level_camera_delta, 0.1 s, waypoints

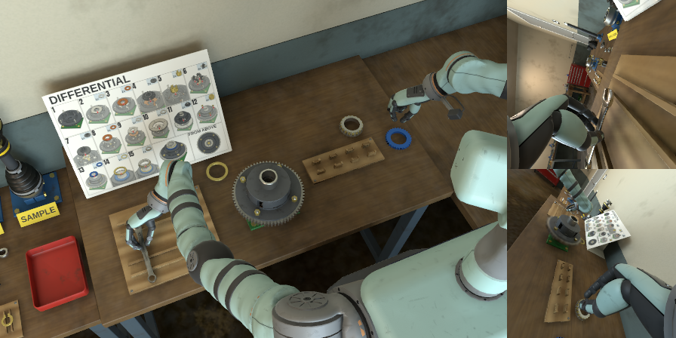R 346 976 741, 0 100 0, -97 0 23, 0, tips 12 30 105, 13 48 106, 5 37 63. L -292 1143 485, 0 87 -49, 92 20 35, 8, tips 14 -30 104, 18 -52 106, 4 -49 104. Base. Camera 1180, -1 85 52, 100 1 0

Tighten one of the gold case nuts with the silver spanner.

R501500500501500500501t500501500i500499500m500500500 L500502500499500500492t501493498i499507498m499500500 B500500500
